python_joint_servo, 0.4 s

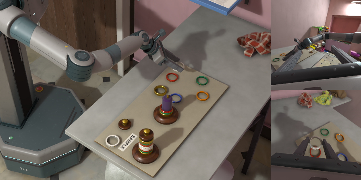R joints 81 25 -97 90 -139 48 60, 800 -14 87, 66 32 -68, 44 -90 0, 57. L joints 68 74 -76 127 -14 26 -68, 498 148 318, 21 -98 -7, -92 -22 32, 128. Torso joints 686. Camera 988 -1554 1510, -17 67 -72, 97 26 1
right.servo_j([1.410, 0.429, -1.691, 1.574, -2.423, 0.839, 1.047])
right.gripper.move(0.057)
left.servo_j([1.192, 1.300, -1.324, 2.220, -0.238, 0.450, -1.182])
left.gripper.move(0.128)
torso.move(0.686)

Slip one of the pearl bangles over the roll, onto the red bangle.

right.servo_j([1.529, 0.651, -1.714, 1.679, -2.231, 0.776, 0.881])
right.gripper.move(0.052)
left.servo_j([1.197, 1.301, -1.324, 2.220, -0.238, 0.452, -1.177])
torso.move(0.684)
